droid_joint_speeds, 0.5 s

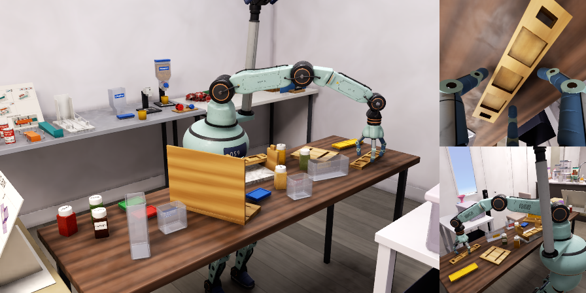R joints -39 66 45 -5 63 32, 519 433 832, 0 0 -100, 99 16 0, 94, tips 0 -55 147, 48 28 147, -48 28 147. Torso joints 282. Base. Camera 1466 -1206 1470, -75 59 -31, 63 78 -2

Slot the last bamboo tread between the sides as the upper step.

[0.00, 0.04, -0.03, 0.00, -0.01, 0.00, 0.36, 0.000, 0.004, 0.000, -0.007, -0.002, 0.000, 0.007, -0.006, 0.000, 0.000, 0.000, 0.000, 0.000]
